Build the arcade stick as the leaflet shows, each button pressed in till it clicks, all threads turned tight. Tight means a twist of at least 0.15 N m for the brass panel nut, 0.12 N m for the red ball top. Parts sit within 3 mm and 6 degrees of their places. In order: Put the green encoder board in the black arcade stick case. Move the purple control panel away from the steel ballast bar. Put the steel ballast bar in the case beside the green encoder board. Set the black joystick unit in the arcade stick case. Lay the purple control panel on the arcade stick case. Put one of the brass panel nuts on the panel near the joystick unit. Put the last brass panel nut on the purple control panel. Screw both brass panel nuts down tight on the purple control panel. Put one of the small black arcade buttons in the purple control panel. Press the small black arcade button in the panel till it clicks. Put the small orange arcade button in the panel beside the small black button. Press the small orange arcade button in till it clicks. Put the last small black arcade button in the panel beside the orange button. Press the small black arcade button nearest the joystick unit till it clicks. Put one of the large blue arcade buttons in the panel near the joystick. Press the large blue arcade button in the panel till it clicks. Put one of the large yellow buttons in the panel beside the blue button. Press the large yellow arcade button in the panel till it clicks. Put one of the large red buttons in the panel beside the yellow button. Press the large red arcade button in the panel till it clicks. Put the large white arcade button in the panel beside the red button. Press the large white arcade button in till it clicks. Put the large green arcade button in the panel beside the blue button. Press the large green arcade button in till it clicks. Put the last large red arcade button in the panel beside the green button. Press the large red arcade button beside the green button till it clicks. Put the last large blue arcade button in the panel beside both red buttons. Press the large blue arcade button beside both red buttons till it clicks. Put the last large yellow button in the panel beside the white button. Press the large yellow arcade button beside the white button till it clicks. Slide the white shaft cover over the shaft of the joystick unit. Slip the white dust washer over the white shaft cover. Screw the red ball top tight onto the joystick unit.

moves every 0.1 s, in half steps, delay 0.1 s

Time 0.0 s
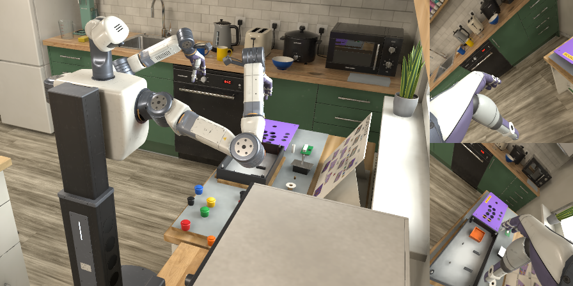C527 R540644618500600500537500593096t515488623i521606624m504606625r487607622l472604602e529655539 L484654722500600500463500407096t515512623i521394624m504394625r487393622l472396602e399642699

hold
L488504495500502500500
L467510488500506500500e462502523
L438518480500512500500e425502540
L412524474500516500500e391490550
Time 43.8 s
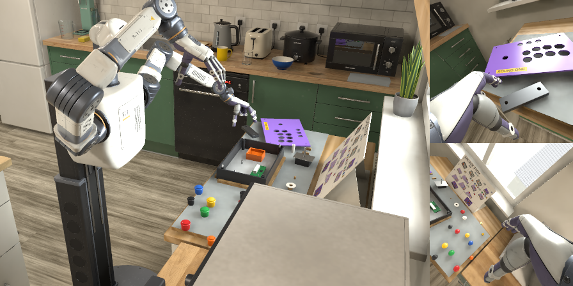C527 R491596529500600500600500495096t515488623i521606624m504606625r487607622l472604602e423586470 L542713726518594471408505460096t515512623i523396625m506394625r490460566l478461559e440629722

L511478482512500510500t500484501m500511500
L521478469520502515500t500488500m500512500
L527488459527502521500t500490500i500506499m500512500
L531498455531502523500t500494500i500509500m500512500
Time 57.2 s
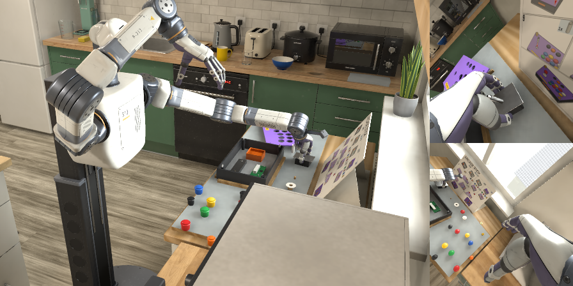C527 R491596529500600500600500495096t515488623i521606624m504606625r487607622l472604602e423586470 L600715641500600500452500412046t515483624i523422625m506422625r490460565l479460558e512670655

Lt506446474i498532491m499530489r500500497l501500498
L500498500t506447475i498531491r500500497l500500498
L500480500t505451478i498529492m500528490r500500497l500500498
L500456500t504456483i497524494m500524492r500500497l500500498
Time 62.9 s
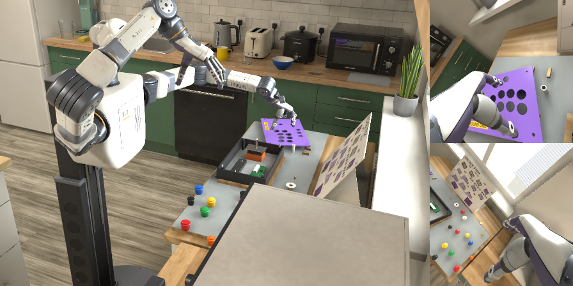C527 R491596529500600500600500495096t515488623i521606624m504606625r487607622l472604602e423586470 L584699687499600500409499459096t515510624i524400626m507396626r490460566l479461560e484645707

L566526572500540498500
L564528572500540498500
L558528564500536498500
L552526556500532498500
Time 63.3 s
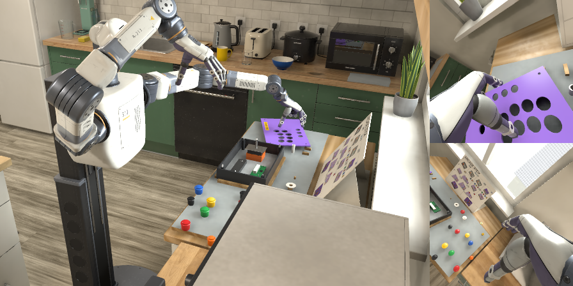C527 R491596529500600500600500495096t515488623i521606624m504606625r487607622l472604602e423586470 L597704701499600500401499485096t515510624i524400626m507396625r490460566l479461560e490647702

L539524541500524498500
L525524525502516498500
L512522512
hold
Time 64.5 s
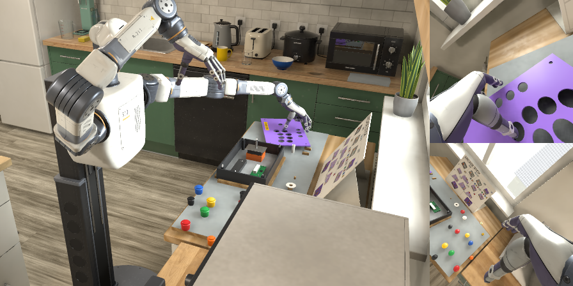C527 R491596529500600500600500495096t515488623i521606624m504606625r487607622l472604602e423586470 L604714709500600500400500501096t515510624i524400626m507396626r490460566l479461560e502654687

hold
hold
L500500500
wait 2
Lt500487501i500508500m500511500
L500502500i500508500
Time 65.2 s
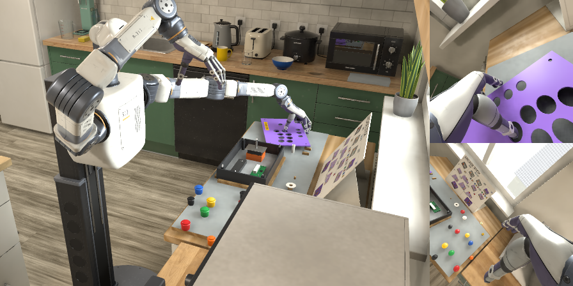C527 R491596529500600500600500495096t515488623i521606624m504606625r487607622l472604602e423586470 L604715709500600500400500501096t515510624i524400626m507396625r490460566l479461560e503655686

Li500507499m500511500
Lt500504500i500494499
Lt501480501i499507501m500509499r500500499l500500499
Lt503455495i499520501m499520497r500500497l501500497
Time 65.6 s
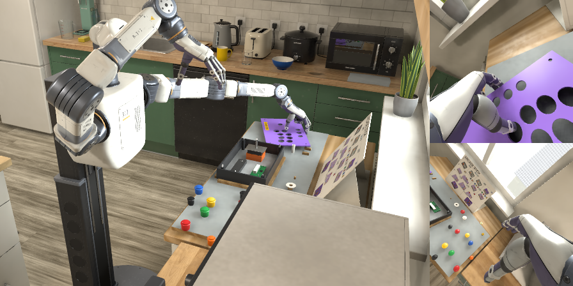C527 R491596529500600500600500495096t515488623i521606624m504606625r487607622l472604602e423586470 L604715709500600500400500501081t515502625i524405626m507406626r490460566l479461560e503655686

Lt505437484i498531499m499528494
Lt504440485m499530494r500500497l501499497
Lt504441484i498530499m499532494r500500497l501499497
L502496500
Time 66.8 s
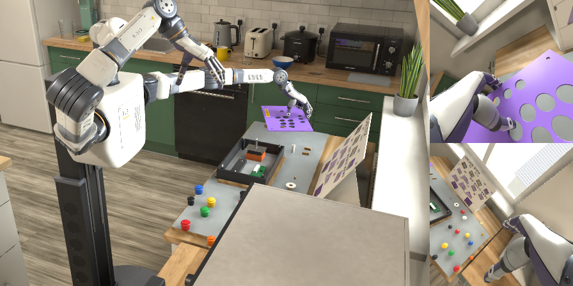C527 R491596529500600500600500495096t515488623i521606624m504606625r487607622l472604602e423586470 L602694704501600500400501503076t516497625i523406626m505406625r490459557l479460552e496645696

L449492402500512502500r499499499l500499499
L447498398498512502500
L447496400498512502500
L447498402498514502500
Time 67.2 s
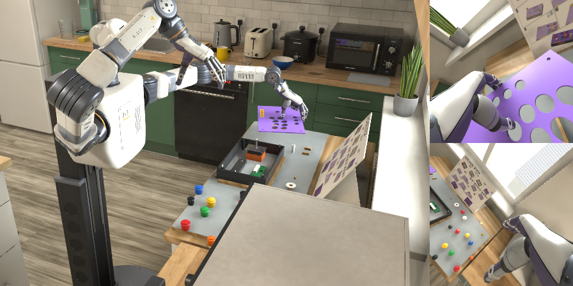C527 R491596529500600500600500495096t515488623i521606624m504606625r487607622l472604602e423586470 L592691687501600501401501510076t514497625i523406626m505406625r490458556l478458551e487643705

L447496402500514502500
L447498402500514502500
L447498400500512502500
L447498400498512502500
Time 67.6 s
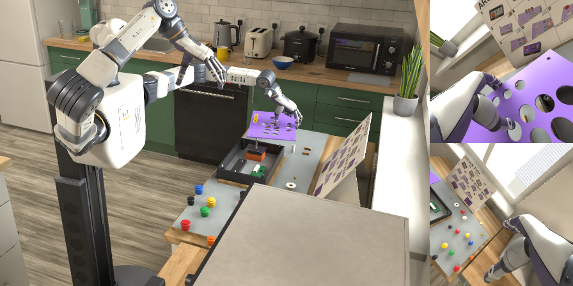C527 R491596529500600500600500495096t515488623i521606624m504606625r487607622l472604602e423586470 L581690668501600501402500519076t514497625i523406626m505406625r490458556l478458551e483643708

L447496402500512502500
L447496402500512502500e510496494
L447498400500514502500e516494490
L447498400500514502500
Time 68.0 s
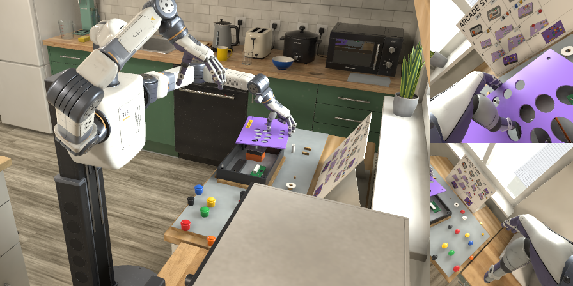C527 R491596529500600500600500495096t515488623i521606624m504606625r487607622l472604602e423586470 L571690649501600500404500526076t514497625i523406626m505406625r490458556l478458551e483644708

L447500402500514502500
L451500407500512502500
L460506425500508502500
L470512447500506500500
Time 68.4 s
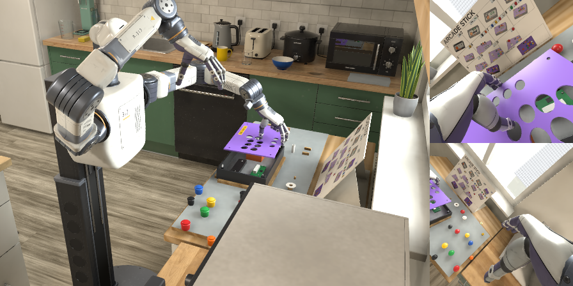C527 R491597529500600500600500495096t515488623i521606624m504606625r487607622l472604602e423586470 L561691630500600500406500535076t514497625i523406626m505406625r490458556l478458551e487644705

L483524473
L494534488500502502500
L500540500
L500536500
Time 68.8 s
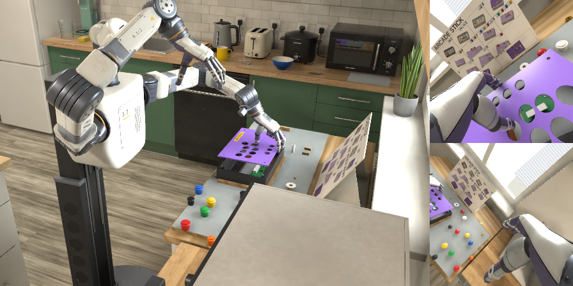C527 R491596529500600500600500495096t515488623i521606624m504606625r487607622l472604602e423586470 L557695623501600500407501537076t514497625i523406626m505406625r490458556l478458551e489645703

L500522500
hold
hold
hold
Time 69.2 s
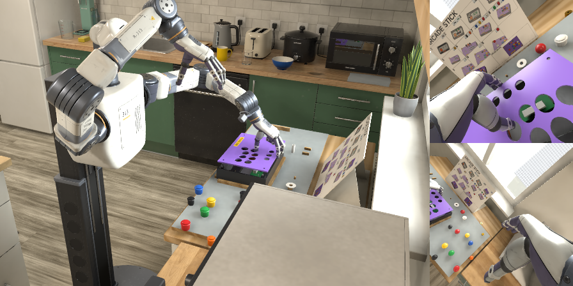C527 R491596529500600500600500495096t515488623i521606624m504606625r487607622l472604602e423586470 L557700623500600500407500537076t514497625i523406626m505406625r490458556l478458551e490647702

hold
L496510500502500500500
L494520500506502500500
L494530500e502500500
L498528500
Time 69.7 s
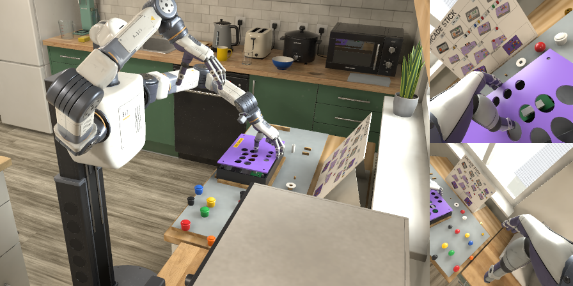C527 R491596529500600500600500495096t515488623i521606624m504606625r487607622l472604602e423586470 L557702623501600502407500538076t514497625i523406626m505406625r490458556l478458551e490647702

L500518502
hold
hold
hold
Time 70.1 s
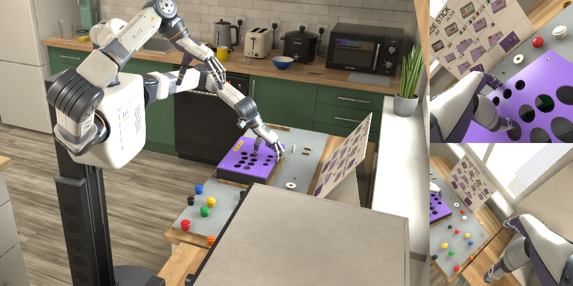C527 R491596529500600500600500495096t515488623i521606624m504606625r487607622l472604602e423586470 L557706623501600503408500538076t514497625i523406626m505406625r490458556l478458551e490648702

Lt502452491i499524500m501526496r500499500
Lt500481500i500509501m501510500
Lt500501500i500499500m500499500r500501500
Lt500503500i500497500m499497500r500501500
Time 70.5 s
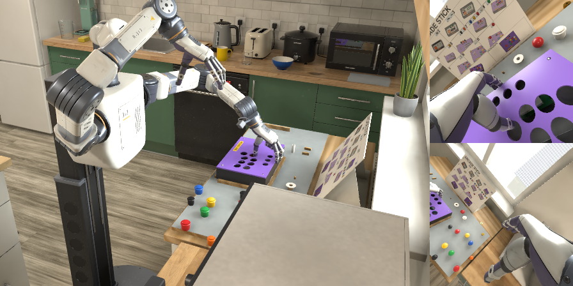C527 R491596529500600500600500495096t515488623i521606624m504606625r487607622l472604602e423586470 L557706623501600502408500538077t514497625i523406626m506406625r490457556l478458551e490648702

Lt500504500i500496500m499496500
L500496498500500500500
L500484498t500502500i500499500m500497500
L500472500t500503500r500502503l500501501
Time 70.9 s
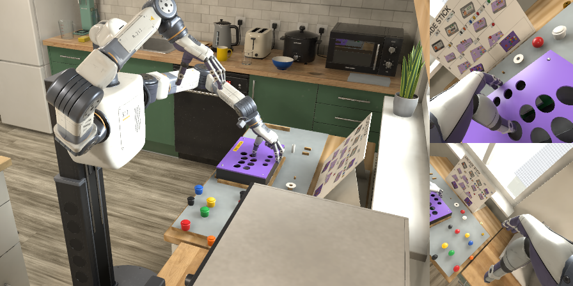C527 R491596529500600500600500495096t515488623i521606624m504606625r487607622l472604602e423586470 L557705623501600503408500538086t514502625i523401626m505401626r490458556l478458551e490648702

L500464500t501504500i500499500m501498500r500501506l501502505
L500466500r500501505l500501504
L500478500t501502500l500500504
L500490500r500500502l501501504
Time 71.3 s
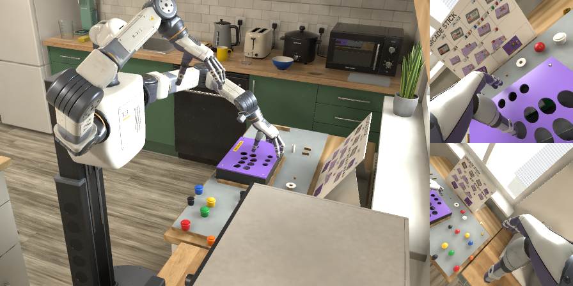C527 R491596529500600500600500495096t515488623i521606624m504606625r487607622l472604602e423586470 L556699623501600503408500538092t515506625i523400626m506399626r490460561l478460555e490646702

Li500499500r500500502
L500500500r500500502l501501503
Lr500500502
L500492492t500490500i500509500m500511500r500500503
L499478478500504500500t500489500r500500502
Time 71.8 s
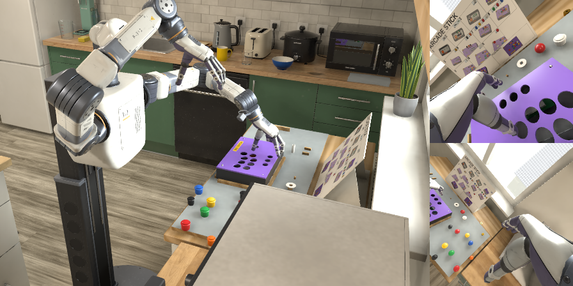C527 R491596529500600500600500495096t515488623i521606624m504606625r487607622l472604602e423586470 L556698623501600503408500538093t515507625i523399626m506399626r490460564l479461559e490646702

L498474448500510500500t500490500i501508499m500511500
L495486414500516500500t500491499i501508499m500512500
L495502386500520500500t500490500i500510500m500512500e562502434
L494512374498522500500t500490500i500511500m500512500
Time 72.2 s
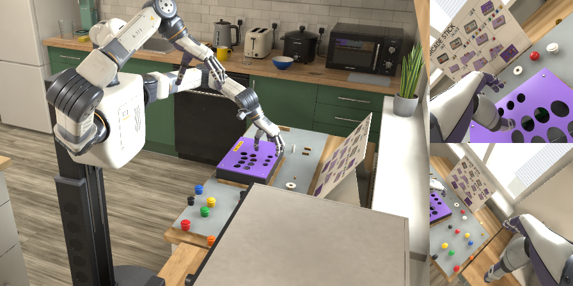C527 R491596529500600500600500495096t515488623i521606624m504606625r487607622l472604602e423586470 L556695617501600503409500542070t515495625i524409626m506411626r490460566l479461560e495646698

L494516372498524500500t500489500i500512500m500511500
L492518376498524500500t500491500i500511500m500506500
L492516376500522500500t500498500i500506500m500504500
L492516376500522500500t500497500i500503500
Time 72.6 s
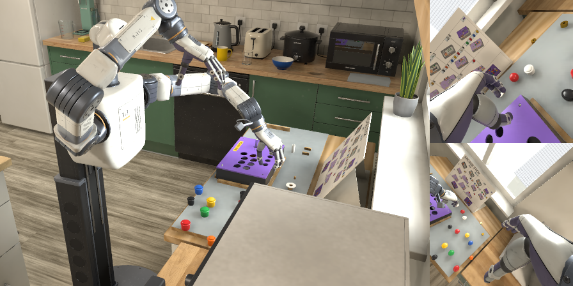C527 R491596529500600500600500495096t515488623i521606624m504606625r487607622l472604602e423586470 L555698590501600502418500557040t515481625i524425626m506427626r490460566l479461560e507648682

L494516374500522500500t500498499i500503499m500503499e541510403
L494518374498522500500t500488498i499507499m500506498r500499498l500500498e535510399
L494516374498522500500t500498500i500501500m500499500r500499500l501500500e529508397
L492518376498524500500i500498500r500500501l500500501e523508393
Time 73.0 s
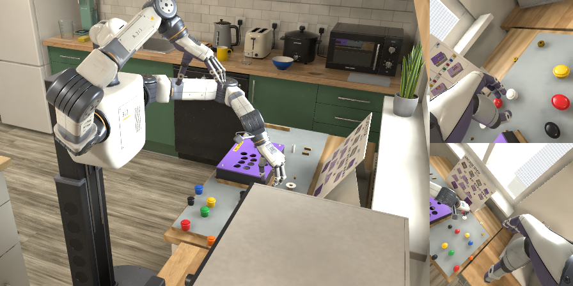C527 R491596529500600500600500495096t515488623i521606624m504606625r487607622l472604602e423586470 L554700569501600502426499567034t515478624i524429625m506430625r490460566l479461560e515650663

L494516376498524500500l500500501
L494516374498524500500t500502500i500498500m500499500
L492516376498522500500
L492516374498522500500
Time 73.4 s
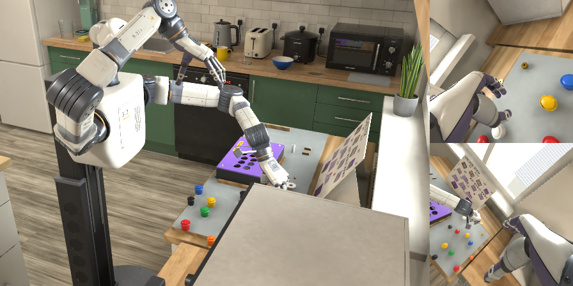C527 R491596529500600500600500495096t515488623i521606624m504606625r487607622l472604602e423586470 L552704541500600501439499579033t515477624i524429625m506428625r490460566l479461560e518652641

L494518380498520498500
L495520388498520498500
L495526416500516500500e475510413
L497530452500510500500
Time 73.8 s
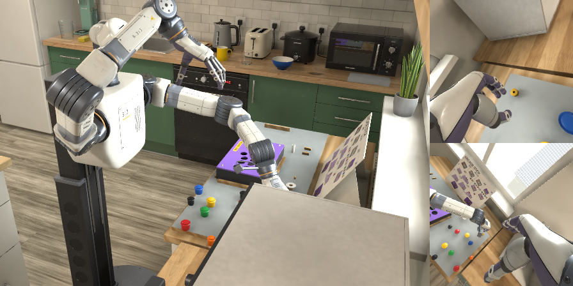C527 R491596529500600500600500495096t515488623i521606624m504606625r487607622l472604602e423586470 L551708518500600500451500587034t515477624i524429625m506429625r490460566l479461560e516656618

L501526482
hold
L502504500
hold
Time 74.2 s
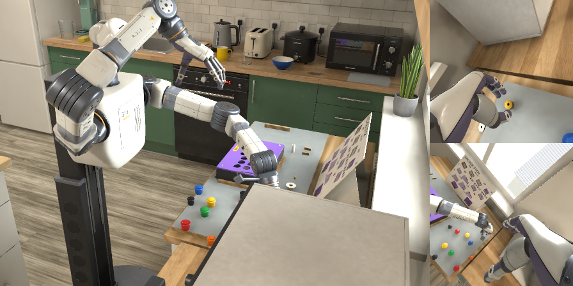C527 R491596529500600500600500495096t515488623i521606624m504606625r487607622l472604602e423586470 L550712511500600501455499589034t515477624i524429625m506429625r490460566l479461560e513657611

hold
L498510500
L498522500
L498530500
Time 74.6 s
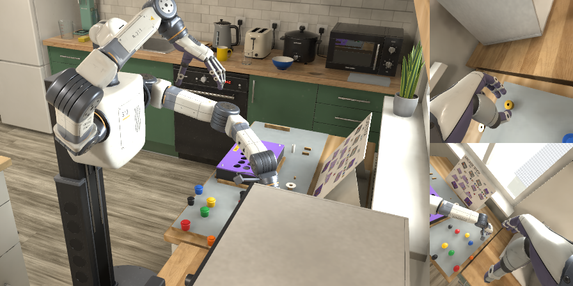C527 R491596529500600500600500495096t515488623i521606624m504606625r487607622l472604602e423586470 L550713511500600500455500589034t515477624i524429625m506429625r490460566l479461560e513658611

L500528500
L500518500
hold
hold
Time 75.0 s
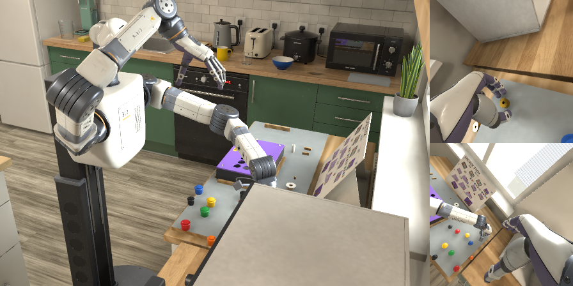C527 R491596529500600500600500495096t515488623i521606624m504606625r487607622l472604602e423586470 L550718511500600500455500589034t515477624i524429625m506429625r490460566l479461560e512660610

hold
Lt500488500i500511500m500512500
L500502500
Lt500489500i500511500m500511500
Lt500497499i500501499m500500499r500500499
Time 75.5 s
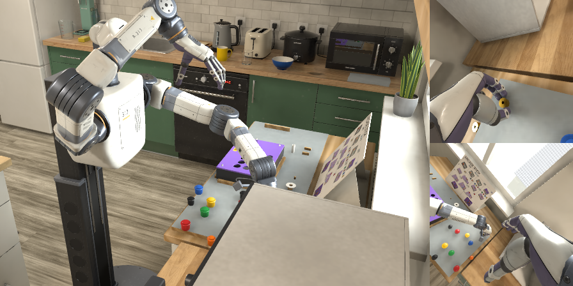C527 R491596529500600500600500495096t515488623i521606624m504606625r487607622l472604602e423586470 L550718511500600500455500589018t515470624i524436625m506437626r490460566l479461560e512661610

Lt501489496i499503498m500503497r500500497l500500498
Lt502481493i498506497m500507496l501500497
Lt501485495i499506498m500507497r500500497
L500496500t500489496i499507498r500500497l501499497
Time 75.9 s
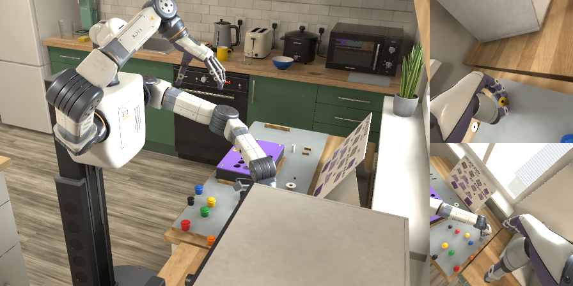C527 R491596529500600500600500495096t515488623i521606624m504606625r487607622l472604602e423586470 L550718511500600500455500589015t516467624i524437625m506437625r490460565l478461559e512661610

L502478506t500489497r500500497
L505458518r500500497l500500498
L510448550500498500500r500500497l500500498
L515452584500496500500e527472593
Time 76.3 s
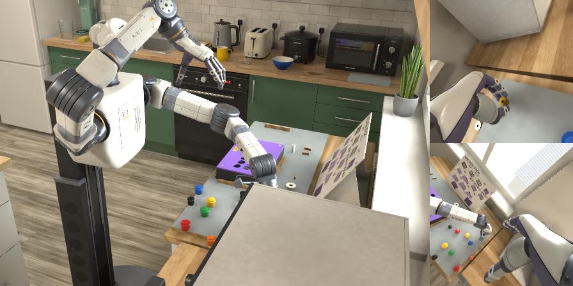C527 R491596529500600500600500495096t515488623i521606624m504606625r487607622l472604602e423586470 L550715513500600500455500589014t515467624i524438625m506438625r490460561l479460555e513659612

L519464611500494500500t501487496i499507498r500499497l500499498e527476611
L520476619t501485495i499508498m499508497l500499498e518484618
L520486623500496502500t501483494i499509498m499509497e508492620
L522486623500496502500t501482493i498509497r500499499l500499499e500494616
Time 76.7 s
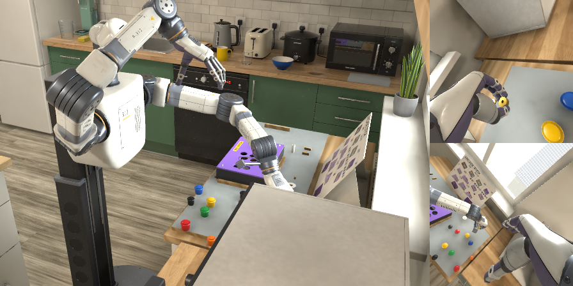C527 R491597529500600500600500495096t515488623i521606624m504606625r487607622l472604602e423586470 L553707531501600500452500588014t516467624i524438625m506438625r490459557l478459552e518655631

L522488623500494502500t501481493i498510497m500510496l500499499e493492610
L520488621r500499499e487494602
L522486619500496500500t500488496i499507498m500507497r499499499e479490605
L522486621500496500500e475490599
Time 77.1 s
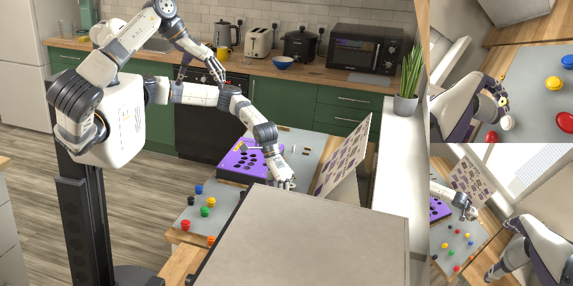C527 R491596529500600500600500495096t515488623i521606624m504606625r487607622l472604602e423586470 L558705555500600500449500586012t516466624i524439625m506438625r490458556l478458551e517654653

L522488621502494500500r500499499e471490593
L522488623e465490591
L520488621500496502500e461490587
L522486621500494502500
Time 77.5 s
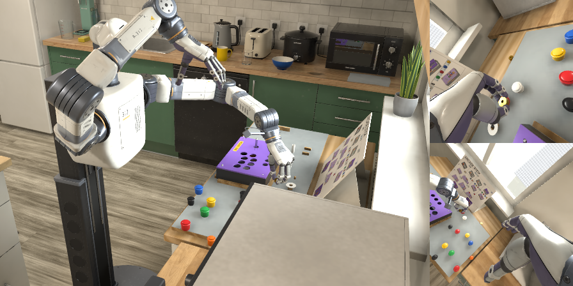C527 R491596529500600500600500495096t515488623i521606624m504606625r487607622l472604602e423586470 L562702578501600500446500584013t516466624i524439625m506438625r490457556l478458551e511652672

L522486621500494500500
L522486619500496500500
L520488623500496500500
L520486619500496502500
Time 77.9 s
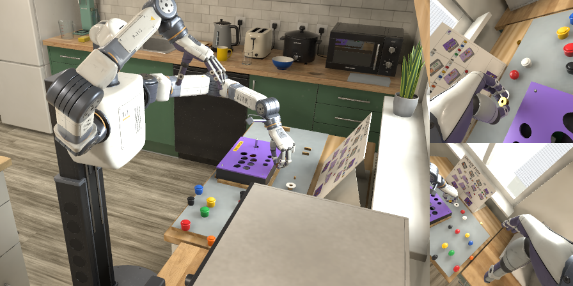C527 R491596529500600500600500495096t515488623i521606624m504606625r487607622l472604602e423586470 L565700599500600500444500583013t516466624i524439625m506438625r490457555l478458551e503650687

L520486621502494500500e460484549
L522488621502494500500e459484545
L522488623500494500500e457486543
L522488619500496502500
